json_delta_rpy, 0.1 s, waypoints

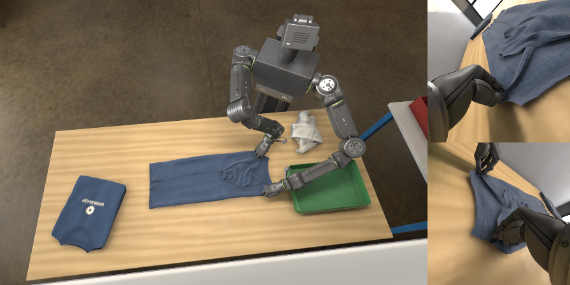R 351 69 14, 3 0 -100, 97 -24 3, 0, tips 11 43 103, 18 38 104, 3 42 105, -11 39 103, -23 40 92. L 530 168 15, 4 -6 -100, -59 81 -7, 0, tips 13 -34 103, 18 -42 105, 5 -44 105, -11 -38 103, -23 -40 92. Base. Camera 971 43 1320, -40 -18 -90, -42 91 1

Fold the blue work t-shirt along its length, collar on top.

{"right": {"position": {"x": 0.2, "y": -0.1, "z": -1.5}, "rotation": {"roll": 0.0, "pitch": 0.1, "yaw": 0.0}, "thumb": {"thumb_x": 7.7, "thumb_y": 33.2, "thumb_z": -22.3}, "index": {"index_x": -3.8, "index_y": -19.5, "index_z": -12.0}, "middle": {"middle_x": 1.2, "middle_y": -11.1, "middle_z": -5.6}, "ring": {"ring_x": 0.0, "ring_y": -0.2, "ring_z": -0.1}, "little": {"little_x": 0.1, "little_y": 0.0, "little_z": 0.0}}, "left": {"position": {"x": -0.5, "y": 0.4, "z": -3.2}, "rotation": {"roll": 0.1, "pitch": 0.2, "yaw": 0.0}, "grip": 0.01, "thumb": {"thumb_x": 5.9, "thumb_y": -33.1, "thumb_z": -21.6}, "index": {"index_x": -2.1, "index_y": 21.9, "index_z": -11.9}, "middle": {"middle_x": -0.2, "middle_y": 10.0, "middle_z": -5.7}, "ring": {"ring_x": 0.0, "ring_y": 0.1, "ring_z": 0.0}, "little": {"little_x": -0.8, "little_y": -0.7, "little_z": -0.1}}, "base": {"forward": 0.1, "left": 0.7, "turn_left": 0.0}}
